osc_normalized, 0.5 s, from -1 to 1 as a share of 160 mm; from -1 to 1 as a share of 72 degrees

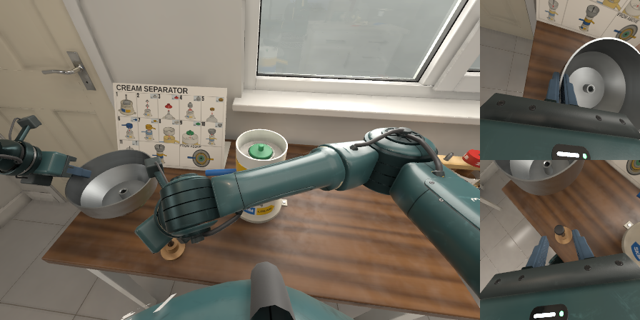R 304 188 162, 30 49 -82, 86 -52 0, 46. L 417 463 160, 53 -8 -84, -3 -100 8, 5. Base. Camera 112 10 531, 73 9 -67, 12 -99 0

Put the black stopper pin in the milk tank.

[0.000, 0.000, 0.000, 0.000, 0.000, 0.000, 0.16, 0.215, -0.520, 0.487, -0.002, -0.004, -0.024, 0.99, 0.000, 0.000, 0.000]
